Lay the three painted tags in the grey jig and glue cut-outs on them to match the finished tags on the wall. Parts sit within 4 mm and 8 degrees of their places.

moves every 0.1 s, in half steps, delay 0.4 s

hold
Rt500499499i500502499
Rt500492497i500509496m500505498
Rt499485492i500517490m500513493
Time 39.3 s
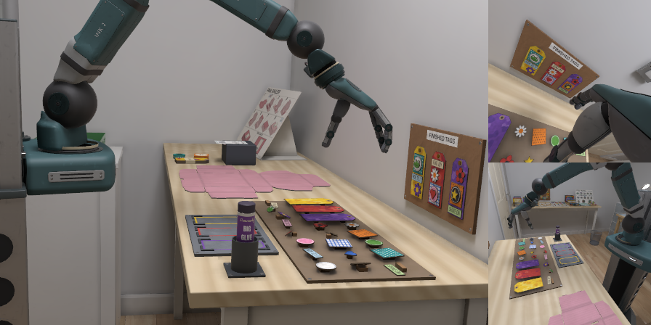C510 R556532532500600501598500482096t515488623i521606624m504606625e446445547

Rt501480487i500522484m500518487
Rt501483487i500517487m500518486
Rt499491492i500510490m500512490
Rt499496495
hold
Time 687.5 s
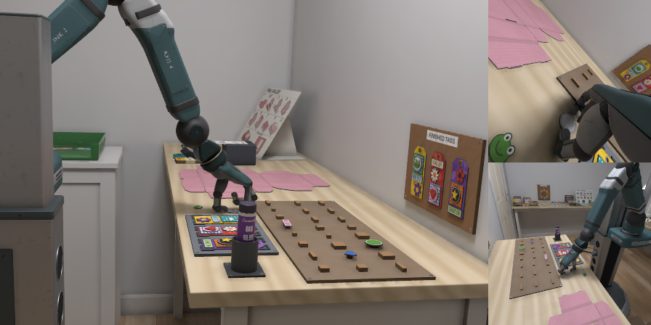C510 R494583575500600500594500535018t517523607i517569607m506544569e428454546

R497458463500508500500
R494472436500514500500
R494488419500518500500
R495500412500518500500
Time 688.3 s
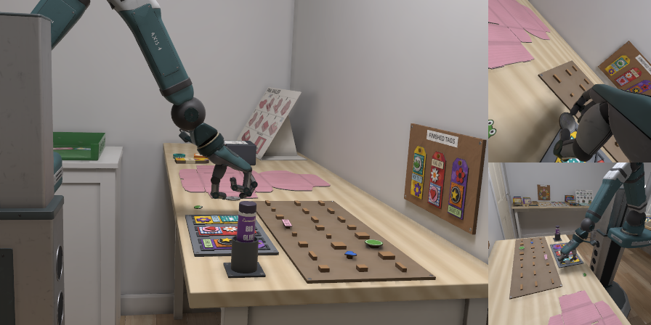C510 R493573563500600500597500526018t517523606i517569607m506544567e420446539

hold
hold
hold
R500500500500500500500
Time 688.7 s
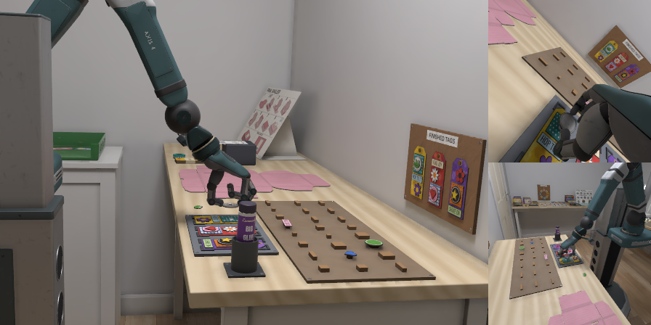C510 R492574551500600500598500518018t517523606i517569607m506544567e420445534

R500506500
R501520498
R501526498
R500522500
R500516500
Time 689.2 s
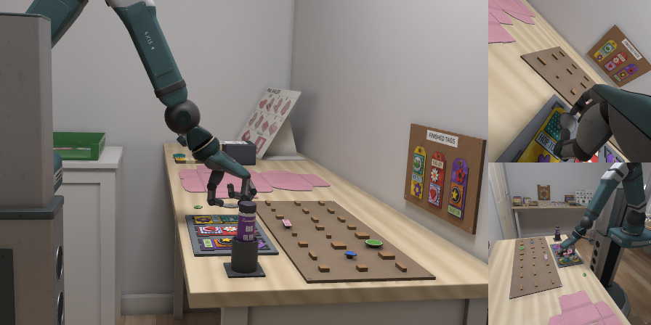C510 R493574550500600500598500518018t517523606i517569607m506544567e420445534

R500512500
Rt500501500i500498500
R500502500t501500500i500499500
Rt500498500i500502500
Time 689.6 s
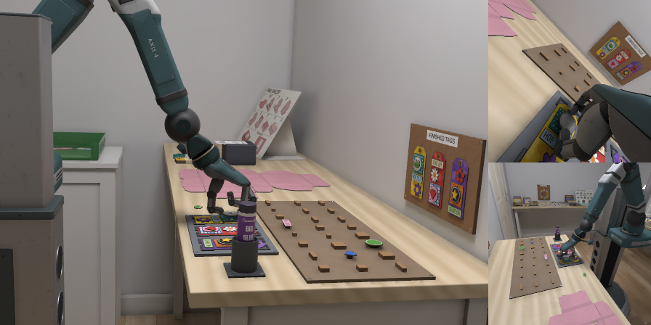C510 R493579550500600499598500518018t517523606i517569607m506544567e424448535

Rt499495500i499505500
Rt499495500i499506500m500500502
Rm500500504
Rm500500505
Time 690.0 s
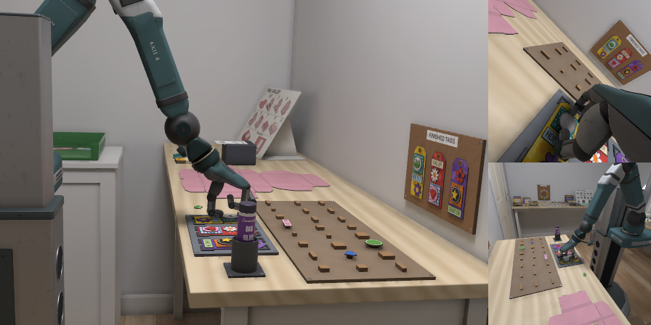C510 R493580550500600499598500518018t517523607i517569608m506544567e425449535

Ri500501500m500500505
hold
hold
R500492500
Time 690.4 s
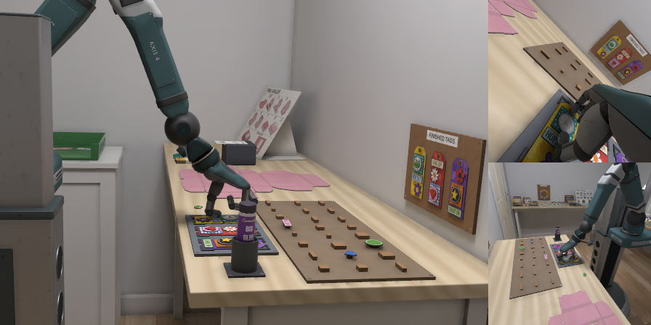C510 R493580550500600499598500518026t516518607i516575608m506544570e425449535

R499482497t500505500i500495500
R497470490500502500500
R495462479500506500500i501495500
R487472450500512500500i501495500
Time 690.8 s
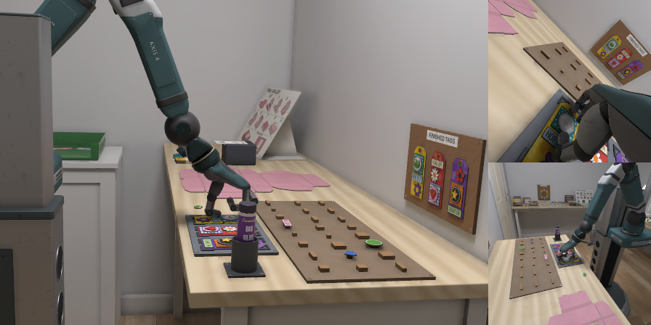C510 R493580550500600499598500518026t516518607i516576608m506544574e425449535

R480490424500518500500
R476500405500524500500t500501500i500497500
R476502399500526500500t501503500
R476502399499526502500t501504500
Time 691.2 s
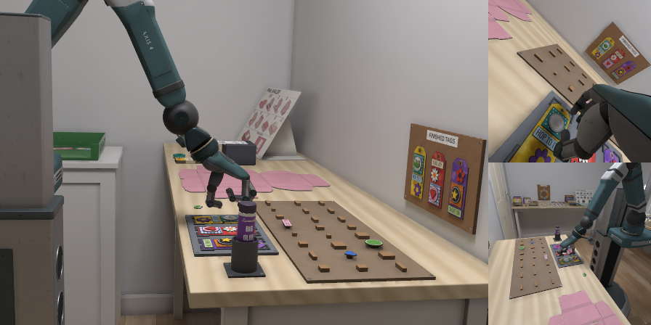C510 R492573547500600500599500515019t516523607i517570608m506544574e420445533

R477502404499524502500t500501499i500498499
R480502422500520500500t500501500i500499500
R487502444498514499500t500501499i500498499
R493500467t500501500i500501500
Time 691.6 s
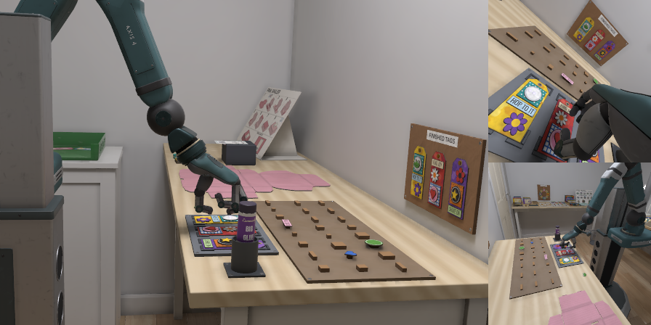C510 R487573527500600500600500497015t517525607i517567608m506544574e416443526

hold
hold
hold
hold
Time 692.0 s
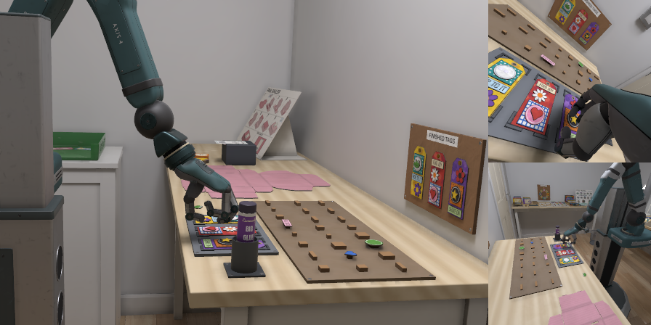C510 R483573513500600500599500484012t517527606i517565607m506544574e415442520

hold
B503500500
B511500500
B523500500
B536500500
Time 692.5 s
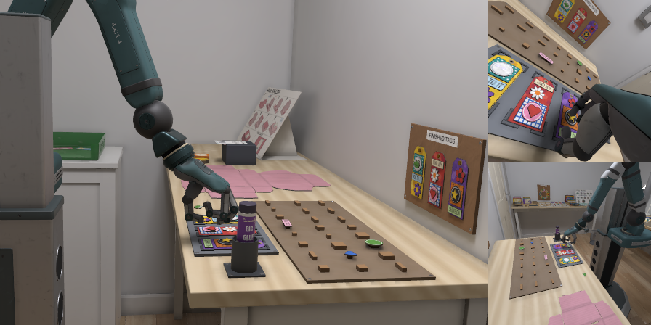C510 R483573512500600500599500484013t517527606i517567607m506544574e414442520

B546500500
B554500500
B559500499
B562500499
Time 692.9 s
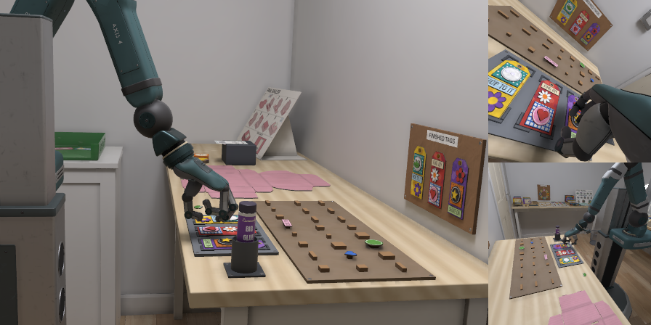C510 R482573519500600500599500484013t517527606i517567607m506544574e414442525

B564500499
B562500500
B558500500
B551500500
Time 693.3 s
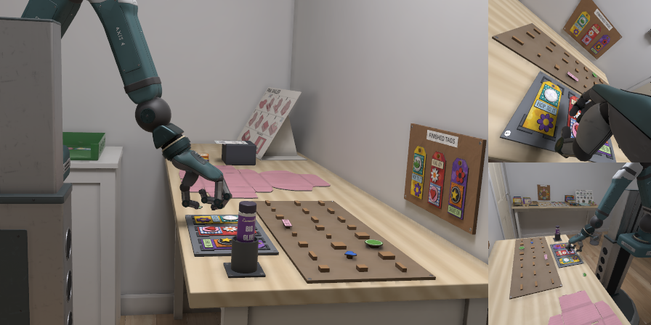C510 R478573543500600500599500484013t517527606i517567607m506544574e410442547

B542500500
B531500500
B520500500
B508500500
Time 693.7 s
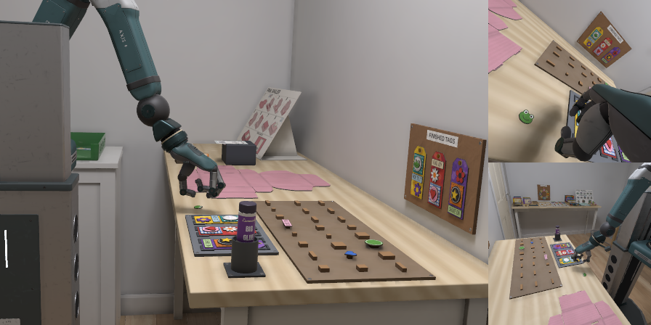C510 R474573569500600500599500484013t517527606i517567607m506544574e406442574

hold
hold
R499514502 B501500500
R499528504
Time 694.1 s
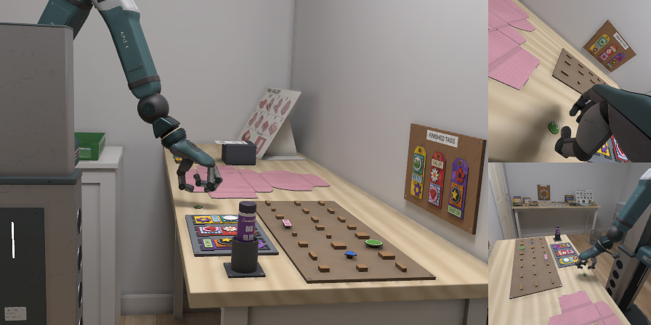C510 R472573581500600499599500484013t517527606i517567607m506544574e403442588

R501534503500498500500
R501532503
R499528502
R499522502
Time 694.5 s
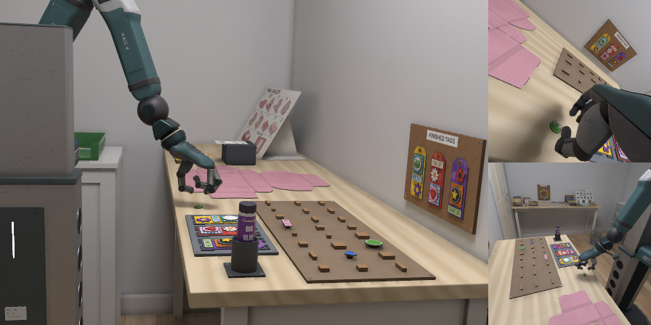C510 R472575581500600500599500484013t517527606i517567607m506544574e405443588

R500514500
R501508498
R500504500
hold
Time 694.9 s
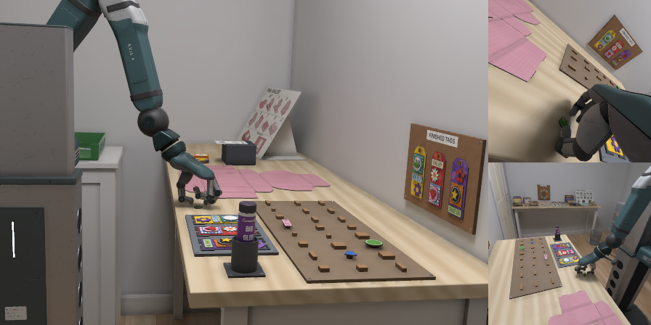C510 R472582581500600500599500484013t517527606i517567607m506544574e411446588

Rt500505500i500496501
hold
Rt501504500i501496500
Ri501495500
Rt500501500i500495500
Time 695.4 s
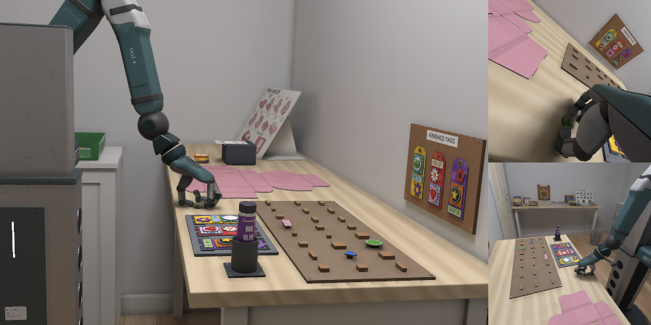C510 R472583581500600500599500484013t517527606i517567607m506544574e413448587

Ri500499500
Rt500500499i500499499
Rt500501499m500500497
Rt501502499i501497499
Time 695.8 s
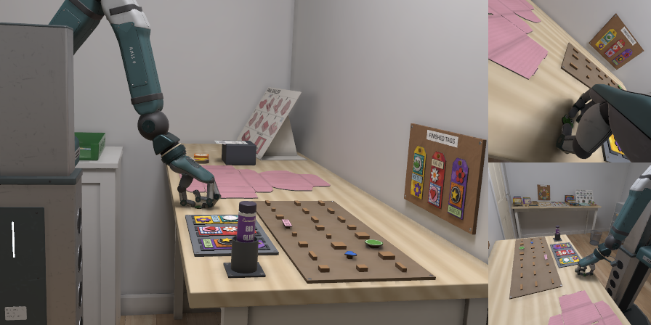C510 R472583581500600500599500484006t518532606i518562607m506544574e413448587

Rm500500497
Rm500500497
Ri500497499m500500497
Rm500500497
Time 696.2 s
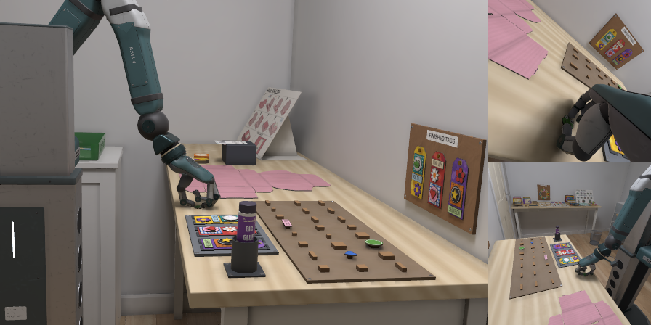C510 R472583581500600500599500484006t517531606i518561607m506544573e413448587

hold
R500494500
R500484500
R499466502
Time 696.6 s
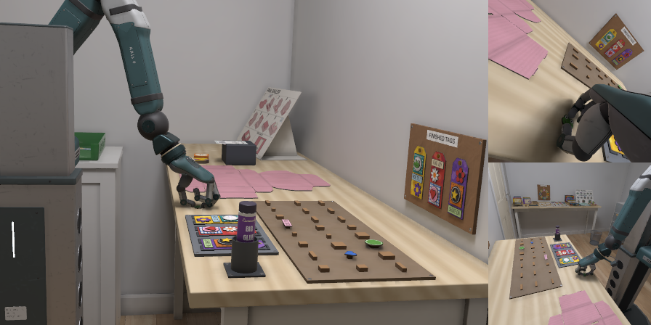C510 R472583581500600500599500484006t518532606i519561607m507544569e413448587

R502454507500496500500
R511458532500490500500
R520470559500484500500
R527486581500478500500
